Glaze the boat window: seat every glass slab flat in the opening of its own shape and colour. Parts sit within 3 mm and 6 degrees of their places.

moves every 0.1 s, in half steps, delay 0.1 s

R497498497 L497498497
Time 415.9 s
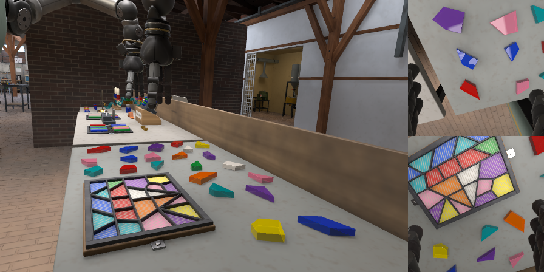C511 R469507415500600500494500600126t500425645i523574647m500574647r477574647e429414354 L427510519500600500505500400126t500576645i523426647m500426647r477426647e361408538

Li500498499r500498499
Li500490495r500490495
Li500486493r500486493
Li500480489r500480489
Li500484491r500484491
Li500487491r500487491
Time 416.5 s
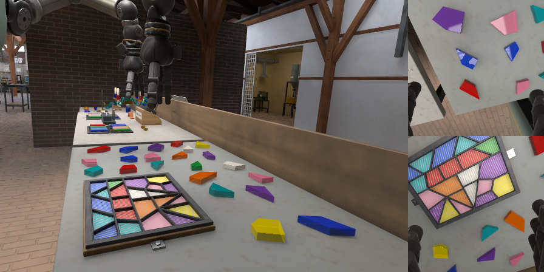C511 R469507415500600500494500600126t500425645i523574647m500574647r477574647e429414354 L427510519500600500505500400126t500576645i523413640m500426647r477413640e361408538

Li500491492r500491492
hold
hold
Ri500503499r500503499
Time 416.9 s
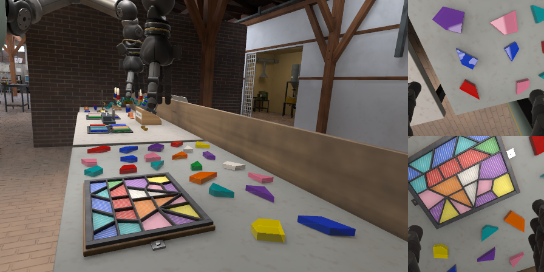C511 R469507415500600500494500600126t500425645i523574647m500574647r477574647e429414354 L427510519500600500505500400126t500576645i523399631m500426647r477399631e361408538

Ri500511495r500511495 Li500499500r500499500
Ri500517491r500517491
Ri500519489r500519489
Ri500517489r500517489
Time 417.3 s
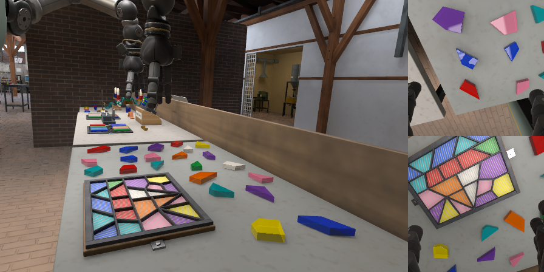C511 R469507415500600500494500600126t500425645i523582643m500574647r477582643e429414354 L427510519500600500505500400126t500576645i523397628m500426647r477397628e361408538

Ri500512491r500512491
Ri500509493r500509493
hold
hold
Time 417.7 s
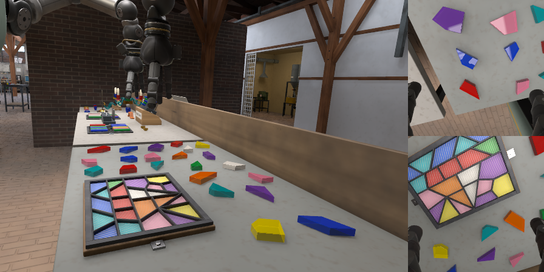C511 R469507415500600500494500600126t500424645i523600632m500574647r477600632e429414354 L427510519500600500505500400126t500576645i523397629m500426647r477397629e361408538

R496502500500502500500t500504500m500496500 L496512500500496500500t500496500m500504500
R494506504500506500500t500507500m500493500 L492534503500492500500t500493500m500508500
R488510512500516500500t500510500m500490500 L483560510500476500500t500490500m500510500
R478514525501528498500t500511500m500490500 L468582519501454498500t500489500m500510500
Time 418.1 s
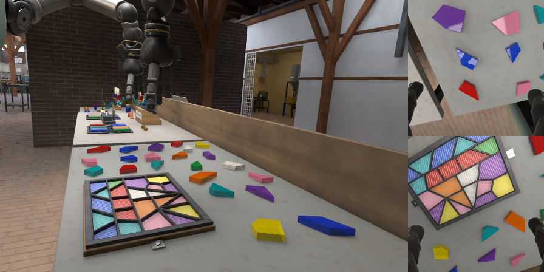C511 R469508416500600500497500600124t500428645i523603629m500570647r477603629e429414354 L427513520499600500508500400124t500572645i523397629m500430647r477397629e362410539

R468516538501542498500t500509500m500494500 L452580529501430498500t500491500m500510500
R459510548500552500500t500507502i500499501m500487502r500499501e497506538 L439560539501414498500t500492500m500510500
R456506551500556500500t500495499i500499500m500500499r500499500e494502543 L437536540501410498500t500494500m500504500e442534518
R456502551500558500500t500497499m500499499e494504543 L436524537500408500500t500494499m500504500e452490501
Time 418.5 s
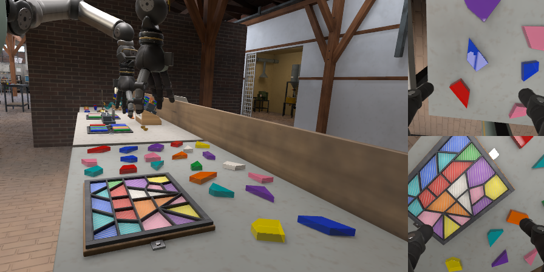C511 R463511424500600500526500597103t500438646i523603629m500559647r477603629e430417359 L418530526500600500554500416101t500561646i523397629m500442647r477397629e354425547

R459502548502558501500t500501499i500500499r500500499e492504542 L436512537502406501500t500502500m500505500e458468492
R462502547502558501500t500505499e492510542 L434506537502406501500t500492501i500502502m500522499r500502502e455464489
R462500547500556500500t500514501i500502498m500481501r500502498 L433502538500404500500t500502500i500500499m500501500r500500499e454462484
R464498543500548500500t500501500i500504496m500499500r500504496 L432500540500402500500t500497499e457464483
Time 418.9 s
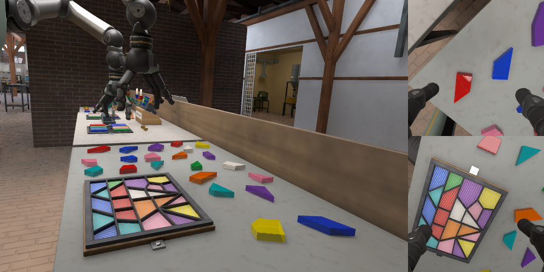C511 R454512435500600500565500576103t500438645i523598633m500558647r477598633e428418367 L404534534500600500596500471090t500558646i523398630m500451647r477398630e343419545

R473498532501534498500t500500499i500504496m500503500r500504496 L437498540500408500500t500497499m500492500
R484498517501520498500t500497499i500504496r500504496 L447498531500424500500t500498499i500496496m500495499r500496496
R492498503500510500500 L460498522500444500500i500496496m500498500r500496496
L478496510500468500500i500496496r500496496
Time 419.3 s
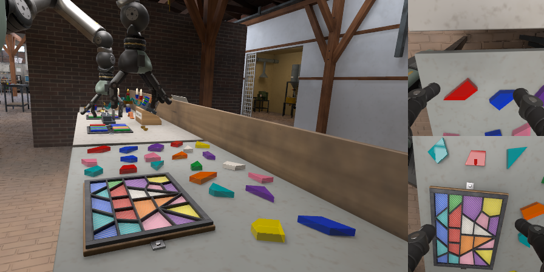C511 R448512443500600500583500556098t500441645i523598634m500556647r477598634e428420373 L391534543500600500593500538088t500554645i523401632m500449647r477401632e334412541

R499500497 L490496502500486500500
hold
Ri500504497r500504497
L496500498500500500500i500496496r500496496
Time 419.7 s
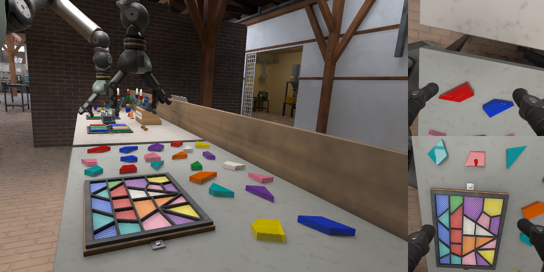C511 R448512443500600500584500555100t500441645i523597634m500558647r477597634e428421373 L388534544500600500586500552090t500554645i523401633m500447647r477401633e332411540

L496498498
Ri500504496r500504496
Li500496496r500496496
R496496494i500504497r500504497 L497496497
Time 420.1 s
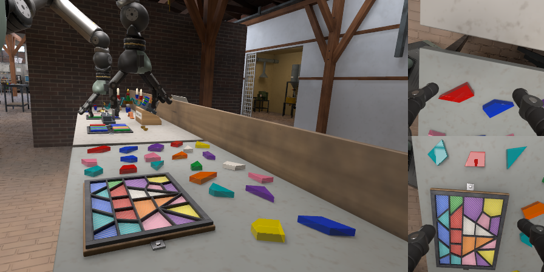C511 R448512443500600500584500555099t500441645i523600632m500558647r477600632e428421373 L388534545500600500586500552090t500554645i523402633m500447647r477402633e332411540

hold
L497496497i500496496r500496496
Ri500501499r500501499
hold
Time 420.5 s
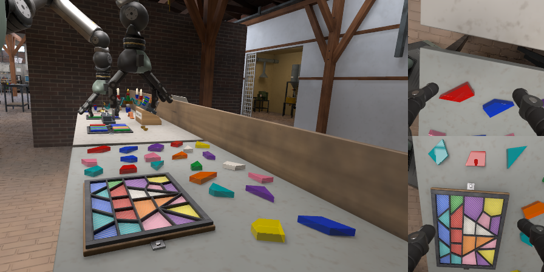C511 R448511443500600500584500555100t500441645i523602629m500558647r477602629e428420373 L388534544500600500586500552090t500554645i523402633m500447647r477402633e331410540

hold
R495516498502496501500 L503510499500498500500i500496496r500496496
R492544499502490501500t500501500 L511526500500496500500t500499500i500495496r500495496
R482578501500470500500t500504500m500497500 L536546507500492500500t500496500m500503500
R469606506500446500500t500508500m500493500 L565562515500484500500t500495500m500504500
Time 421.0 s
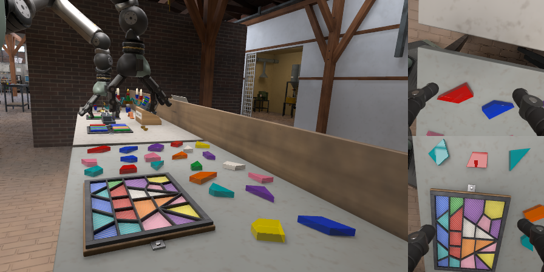C511 R447516443500600500582500558100t500441645i523602629m500558647r477602629e429423373 L389536545500600500585500553090t500554645i523402633m500447647r477402633e333413542

R461602509500428500500t500510500m500490500e500536524 L586558522500478500500m500504500
R454576510502418501500t500510500m500489500e493520530 L600540526500474500500m500504500
R455550509502422501500m500489500e491508525 L593522523500474500500t500498500m500504500
R463532504502440501500t500505500m500489500 L566512514500480500500m500504500
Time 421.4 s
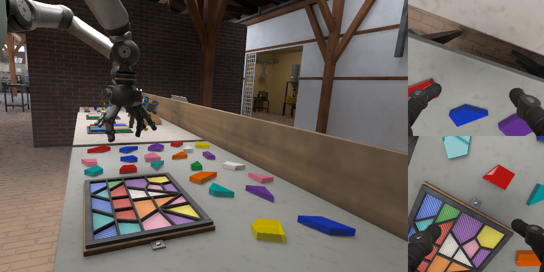C511 R440537445499600500543500590082t500449645i523602629m500549647r477602629e429431378 L408549550500600499576501565082t500550645i523398630m500451647r477398630e344437550

R473518501502458501500t500505500m500488500 L546504509500486500500t500497500m500504500
R478516501502462501500t500506500m500495500 L541502507500488500500t500497500
R480518502502464501500t500508500m500495500e500518511 L541504507500490500500t500499500i500499499m500504500r500499499e542560490
R480518502500464500500t500509500e504528506 L542506509500490500500t500491500i500501501m500516499r500501501e543528491
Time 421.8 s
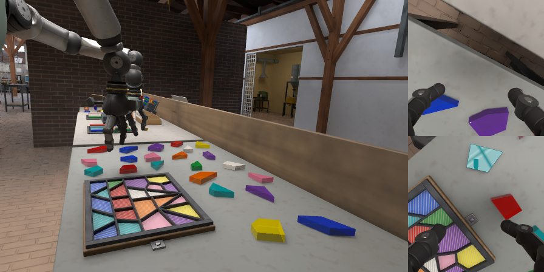C511 R433543447498600501505500600065t500455645i523602629m500537647r477602629e428432381 L421551553499600498567502574075t500548645i523398630m500455647r477398630e351460550

R477520503500460500500t500503500m500493499e504532506 L547506512500488500500t500499500i500499499m500500499r500499499e552514490
R472522505502456501500t500513498i500496503m500477494r500496503e500526511 L552506512500486500500t500499500m500497500e562512488
R472522505502452501500t500502500i500500499m500500499r500500499e500526511 L558504512500484500500e566510483
R472520505502450501500t500502500i500501499m500505501r500501499e499524513 L558504512500484500500i500498498r500498498e572510479
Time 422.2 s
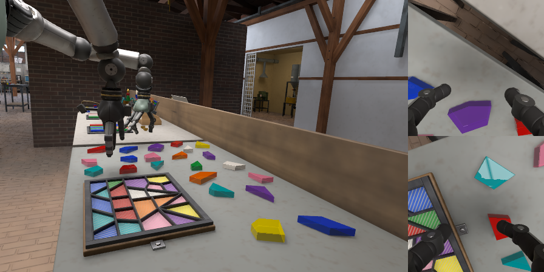C511 R428548448498600501475499597049t500462645i523602630m500529646r477602630e429437382 L432553555499600497560503580067t500545645i523399631m500460646r477399631e362464548

R470522504502450501500e496520514 L560504513500484500500e575508474
R468522503503446499500e496524514 L563508515500484500500m500499500e582506466
R466522507503442499500e496528514 L570512515500482500500e594502454
R466520507502440501500m500501500e495528515 L572512514500480500500e612500440
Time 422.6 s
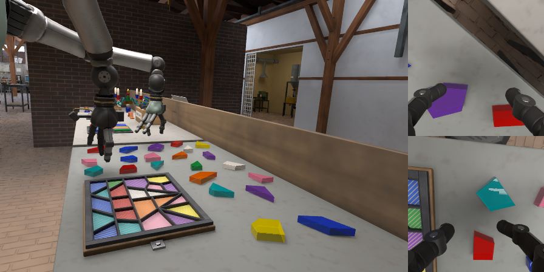C511 R422553449497600501439498579051t500465645i523603629m500533647r477603629e428442384 L446555559499600496550504587071t500545645i523399631m500456647r477399631e378466543

R474516504502454501500e495522511 L553506512502486501500e594496441
R485508500502474501500e498514505 L528502506503492499500
R487502499500484500500e497508507 L514500504501494498500
R489500500501488498500e501510503 L506502501500496500500
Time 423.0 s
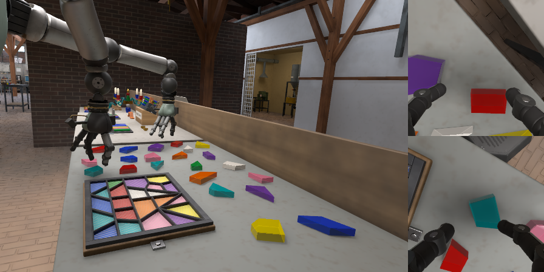C511 R417557451496600501416496554052t500464645i523603629m500534647r477603629e428446385 L458557562499600496541504591072t500545645i523399631m500456647r477399631e396465533

R490502502501488498500e500512504 L509502500500496500500
R492504499500488500500e498512504 L512502497503496499500e551504453
R494502499500488500500 L515504496503496499500e543500458
R492502499502488501500 L510500498500496500500e535500461
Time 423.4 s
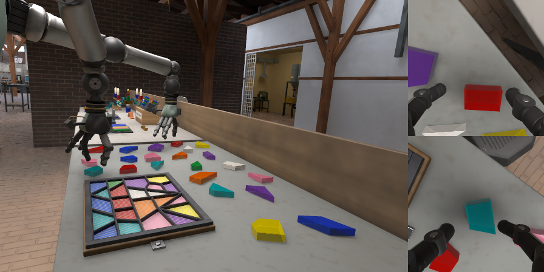C511 R415557451497600501411497546052t500464645i523603629m500534647r477603629e428449386 L461558563499600496537504593072t500545645i523399631m500456647r477399631e405466524

R490502498502488501500 L508494501500496500500e527502468
R492500499500488500500 L510492502e518500479
R491502500500486500500e497510507 L507498499500496500500e507502488
R490502502500486500500e499516502 L503502499499496502500e508508486
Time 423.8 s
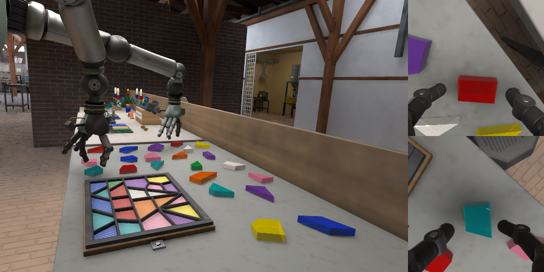C511 R414558451496600501407496537052t500464645i523603629m500534647r477603629e427448386 L466558564499600497535503594072t500545645i523399631m500456647r477399631e411465518

R491500500500488500500e500514500 L504502500e512516481
R493500497500492500500 L504498495500498500500e509516484
hold
hold
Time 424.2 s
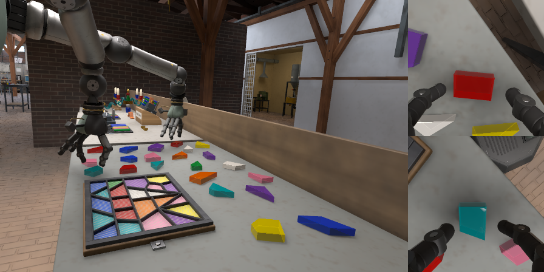C511 R413559452496600501404496529052t500464645i523603629m500534647r477603629e427451387 L468558565498600496533504594072t500545645i523399631m500456647r477399631e413467515

R498498499
hold
hold
L493496495
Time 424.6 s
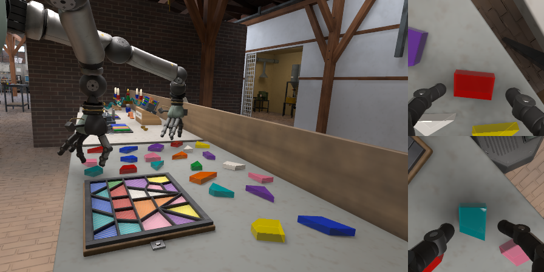C511 R413559452496600501404496529052t500464645i523603629m500534647r477603629e427451387 L468558565499600496532504595072t500545645i523399631m500456647r477399631e413467515

L490496493
hold
hold
hold
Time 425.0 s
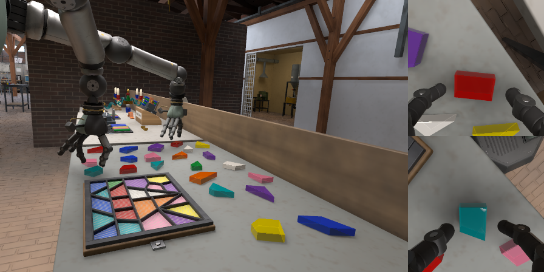C511 R413559452496600501404496529052t500464645i523603629m500534647r477603629e427451387 L468558565499600496532504595072t500545645i523399631m500456647r477399631e412467516

R502508501501508498500 L494496493
R505518502503516499500
R504524502502514501500
R502524501500508500500t500502500m500498500e496530505
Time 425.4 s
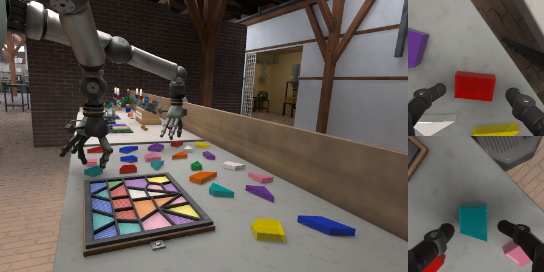C511 R413561453496600502406496534052t500464645i523603629m500534647r477603629e427453387 L467558565499600496532504595072t500545645i523399631m500456647r477399631e412467516

R498518499t500505500m500495500e497530503
R497512497t500508500m500491500e498518499
Rt500511500m500489500e498504504
Rt500503500i500499501m500496499r500499501
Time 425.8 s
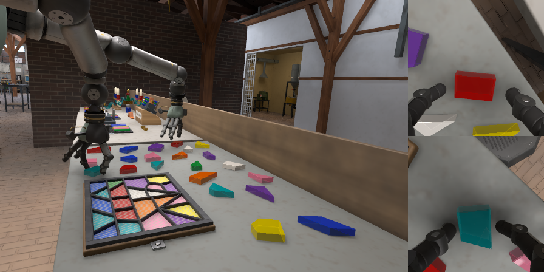C511 R414565453496600502407496538045t500468645i523603629m500530647r477603629e427458386 L468558565499600496532504595072t500545645i523399631m500456647r477399631e412467516

Rt500507499i500496504m500491498r500496504
R498498499t500509497i500494505m500485495r500494505
Rt500511497i500494505m500484495r500494505
Rt500511497i500494505m500484495r500494505
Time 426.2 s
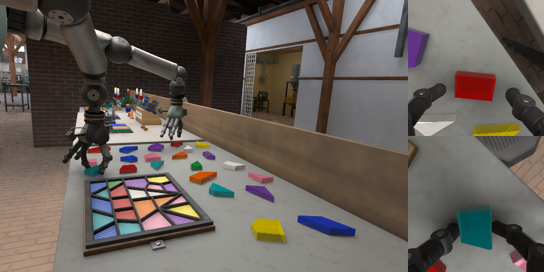C511 R414565453496600502407496538034t500473645i523600631m500524646r477600631e427458387 L467558565499600496532504595072t500545645i523399631m500456647r477399631e412467516

R497496497i500494505r500494505
R497484497i500493505r500493505
R499470497
R499458497
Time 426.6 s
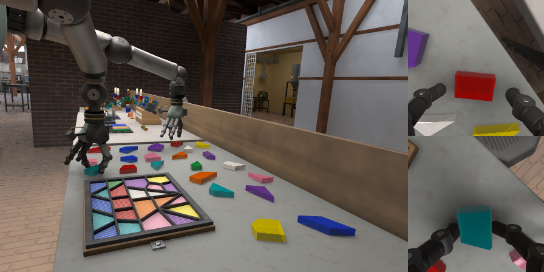C511 R414564453496600502407496538033t500473645i523593637m500524646r477593637e427457386 L468558565499600496532504595072t500545645i523399631m500456647r477399631e412467516

R500448496t500511497i500495503r500495503
R508454482500494500500i500494503r500494503
R519466462500490500500
R535478435500482500500i500495502r500495502
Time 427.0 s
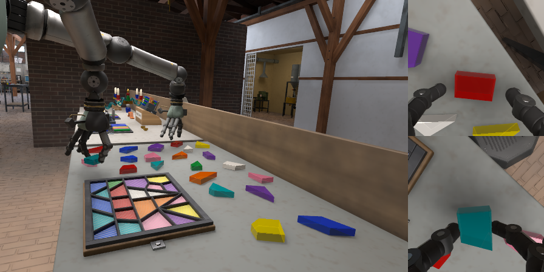C511 R415555451497600502407496536033t500473645i523587641m500524646r477587641e429451383 L467558565499600496532504595072t500545645i523399631m500456647r477399631e412467516

R551484409500476500500i500495502r500495502
R559490395500472500500i500495503r500495503
R561496391500470500500e520470410
R562498388500470500500e513470410
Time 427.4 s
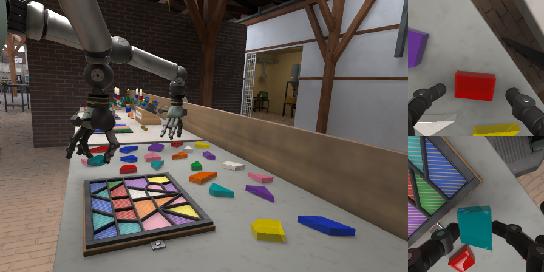C511 R425551434496600501402496520033t500473645i523580644m500524646r477580644e435446367 L468558564499600496532504595072t500545645i523399631m500456647r477399631e412467516

R561498389500470500500e507476414
R561498389500470500500e502480416
R561500389500470500500i500501499r500501499e497478418
R561504389500470500500
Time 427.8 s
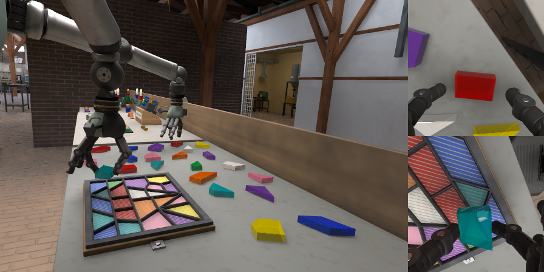C511 R440551410496600501400496497033t500473645i523578645m500524646r477578645e437439346 L467558565499600496532504595072t500545645i523399631m500456647r477399631e412466516

R563506390500470500500
R563508390500470500500i500499500r500499500
R562510394498470499500e490512439
R552510407498474499500e490524443
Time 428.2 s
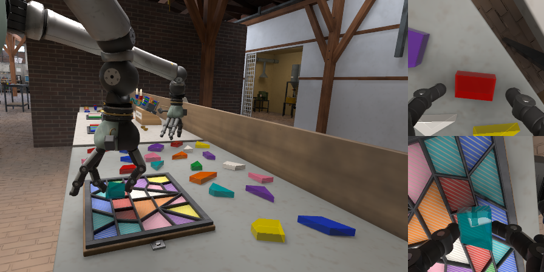C511 R455553386496600500404496474033t500473645i523579645m500524646r477579645e435436329 L467558564499600496532504595072t500545645i523399631m500456647r477399631e412467516

R540508424500480500500e491524457
R524504454500486500500e494516473
R510500476e499508493
R501498492
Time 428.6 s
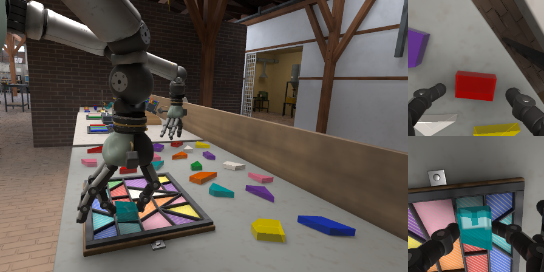C511 R464555369496600499409496459033t500473645i523578645m500524646r477578645e432440318 L467558564499600496532504595072t500545645i523399631m500456647r477399631e412467516

hold
hold
hold
R500508500501498498500 L500502491
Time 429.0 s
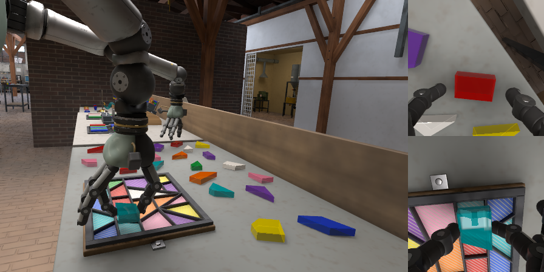C511 R465555369496600499409496459033t500473645i523578645m500524646r477578645e432440318 L467558565499600496532504595072t500545645i523399631m500456647r477399631e412467516

R503516503499498497500 L506510487
R503520503 L506518485502502501500
R501520503 L505522489
R498518499 L501524492
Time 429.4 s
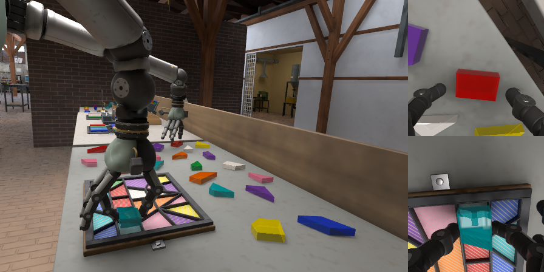C511 R466558369497600498409496458033t500473645i523578645m500524646r477578645e433442320 L469561563498600496533504594072t500545645i523399631m500456647r477399631e413469514

R497512497t500508498m500488497 L498518495t500498500i500498498m500502500r500498498
R497506497t500503499m500496499 L495510496t500495500m500505500
R497502497t500499500m500501500 L493504495t500491500m500508500
L495500496t500489500m500511500
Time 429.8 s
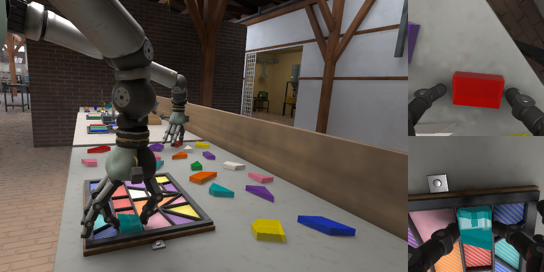C511 R466562369497600498409496458034t500473645i523578645m500525646r477578645e433444321 L470566563498600497533504594069t500544645i523399631m500457647r477400631e413472513

Rt500499500 Lt500497500i500498498m500504500r500498498
Rt500499500m500500499 Lt500493499i500501500m500510498r500500499
Rt500497500m500502500 Lt500490498i500503503m500514497r500503503
R498500499t500494500i500508496m500506500r500508496 Lt500488498i500506504m500516497r500506505
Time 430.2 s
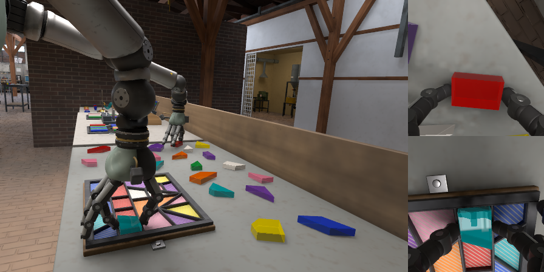C511 R466562369497600498409497458037t500472645i523578645m500526646r477578645e433445321 L470566563498600497533503594056t500539645i523401632m500465647r477401632e413472513

Rt500494500i500516491r500516491 Lt500487498i500506504m500516497r500506505
Rt500496500i500517490r500517490 Li500506504m500516497r500506504
Rt500499500i500516490r500516490 Li500507504r500505504
R498498499i500510492r500510492 Li500507504r500504503
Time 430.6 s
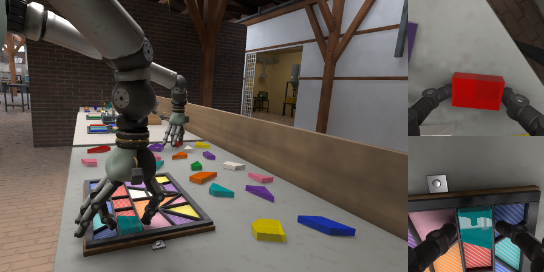C511 R466562369497600498409497458047t500467645i523590638m500531646r477590638e434445321 L470566563498600497533504594053t500537645i523406636m500466646r477408638e413472513

Ri500507494r500507494 Li500507504r500505503
Ri500504496r500504496 Li500507504r500503502
hold
Ri500502499r500502499 Li500507504m500517497r500501501
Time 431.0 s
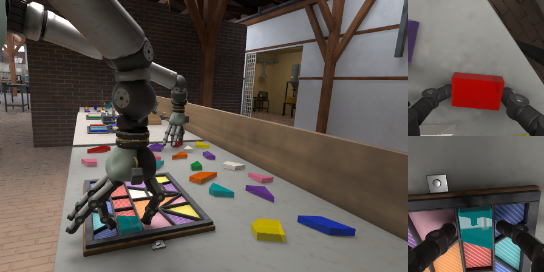C511 R466562369497600498409496458048t500467645i523601630m500532646r477601630e434445321 L470566562498600496533504594053t500537645i523410638m500466646r477413641e413472513

hold
R498496499 L495494498i500507504r500500499
R498486499 L495482498501502498500
R496472498 L497466497
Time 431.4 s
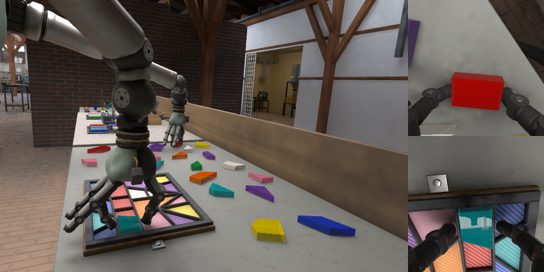C511 R466562370497600498409496458048t500467645i523603629m500532646r477603629e434445321 L470566562498600496533504594053t500537645i523413640m500466647r477413642e413472513

R497460497 L496446494i500506503r500496498
R498456495 L494442489501502498500
R498464490 L491454470500508500500e491452525
R497476488 L487468451500518500500e466448553
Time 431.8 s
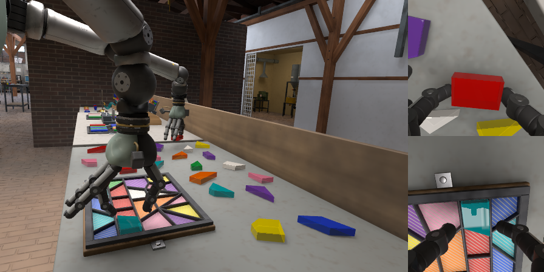C511 R466554369497600498409497458048t500467645i523603629m500532646r477603629e432440319 L470557562499600496534504594053t500537645i523420644m500466647r477414642e413465515

R498484484 L488476433501526498500e450454565
R498490480 L489480425501530498500e454464550
R497494477501500498500 L489486415500532500500
R500496470 L486492391502540501500
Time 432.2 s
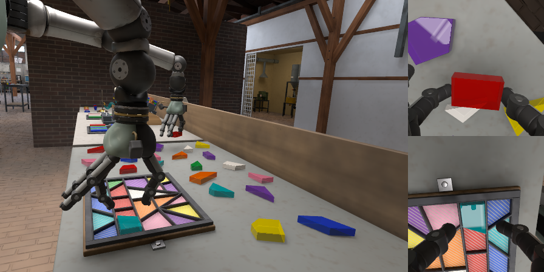C511 R466550367497600498409497458048t500467645i523603629m500532646r477603629e431437316 L469552550499600497550503586053t500537645i523421645m500466647r477412640e402454529

R503496464 L486494367501550498500
R499500462 L483496359501556498500i500501501r500501501
R497498462503500499500 L485496356500558500500
R499498462e487514470 L485498360500556500500e533490475
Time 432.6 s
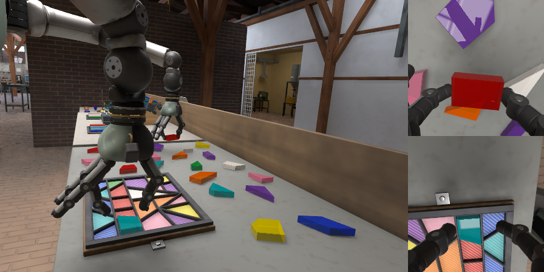C511 R466550359498600498409497458048t500467645i523603629m500532646r477603629e429437311 L466551524499600499578501563053t500537645i523422645m500466647r477411640e398451533

R502500461e488514473 L484498358500556500500m500517496r500500499
R500500461e490510478 L482498361500554500500
R501498463e489500480 L484498362500554500500
R500500465 L484498362500556500500
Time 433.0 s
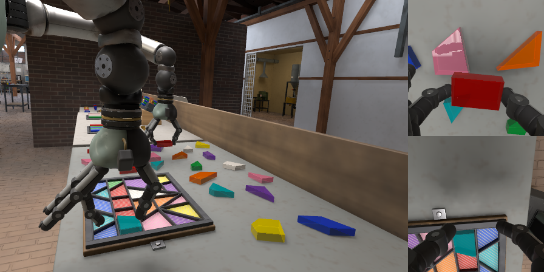C511 R467550351498600499409498458048t500467645i523603629m500532646r477603629e425439303 L463551493499600500597501525053t500537645i523422645m500466647r477415642e405449527

R498498464501500498500 L482498361500556500500
R499498462e485510474 L483496359500556500500
R499498462e485518474 L483498359500556500500
R499500462e486516477 L485498360500556500500
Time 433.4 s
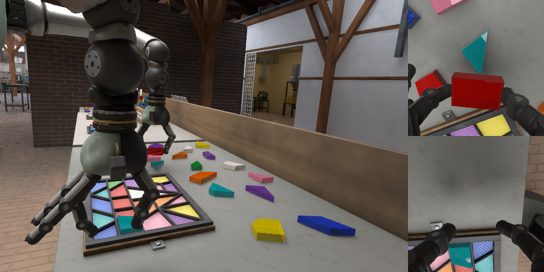C511 R467550343499600500409499458048t500467645i523603629m500532646r477603629e422439298 L460551463499600501598501483053t500537645i523422645m500466647r477416643e416449513

R501498463 L484500362499556502500
R500498465 L484502366499554502500
R499498467501500498500 L482506366500556500500
R499498467 L483508364500556500500
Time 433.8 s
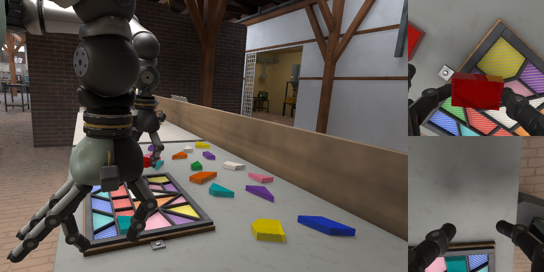C511 R468550335499600500409499458048t500467645i523603629m500532646r477603629e419441293 L457552432499600502582502443053t500537645i523422645m500466647r477416643e427449491

R499498467 L483510368502554501500e521504367
R498498471 L485510384500548500500e508502377
R499496478 L489508406500538500500
R499498487 L493504442498524499500
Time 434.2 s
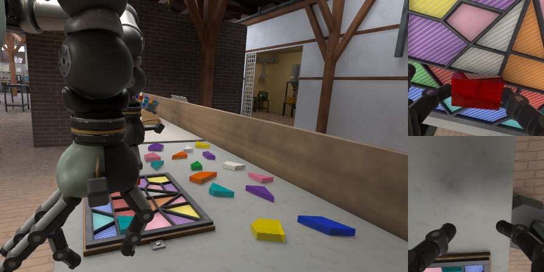C511 R468550327500600501409500458048t500467645i523603629m500532646r477603629e416440289 L454554403499600504553504415053t500537645i523422645m500466647r477416643e432450463

R495500496 L493502475498512499500
R497496501 L496498494
hold
L497498503500500500500
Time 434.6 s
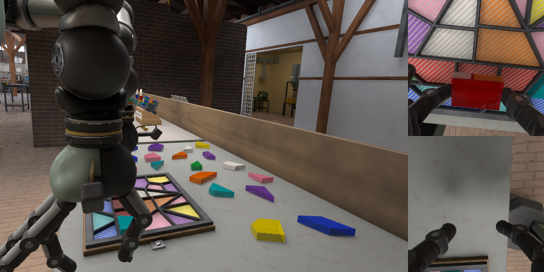C511 R468550325500600501409500458048t500467645i523603629m500532646r477603629e415440288 L453555395499600504542504409053t500537645i523422645m500466647r477416643e431450455

hold
hold
hold
L500498504
